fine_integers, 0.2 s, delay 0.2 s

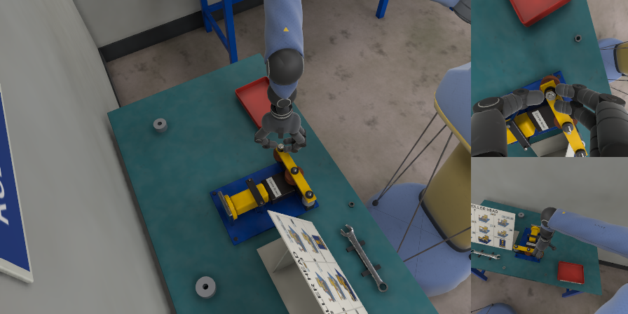R 628 -245 119, 0 1 -100, -91 41 0, 17, tips 0 -20 158, 15 19 160, -15 19 160. Base. Camera 909 352 1182, -11 -50 -86, -93 35 -8
62846,-24539,11934,-16983,26359,49,1669,0,-2049,15841,1517,1868,16020,-1517,1872,15965,0,0,0

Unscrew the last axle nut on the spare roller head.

62692,-24567,11775,-5923,30862,115,1684,0,-2039,15842,1517,1856,16027,-1517,1826,15963,5,6,0
